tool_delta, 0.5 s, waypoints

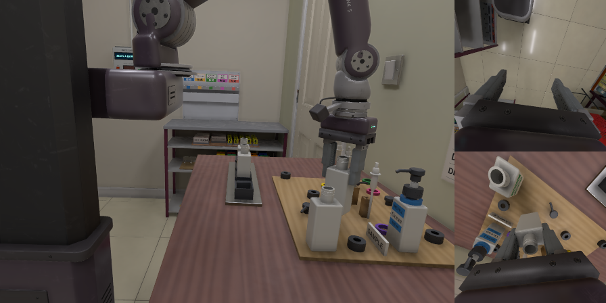R 244 185 555, 0 100 0, -66 0 75, 48. L -567 37 989, 0 100 0, -100 0 -1, 94. Base. Camera 310, 1 25 97, 100 -4 0

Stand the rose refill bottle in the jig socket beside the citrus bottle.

R445613438499500425494 L499500501500500500500 B500500500
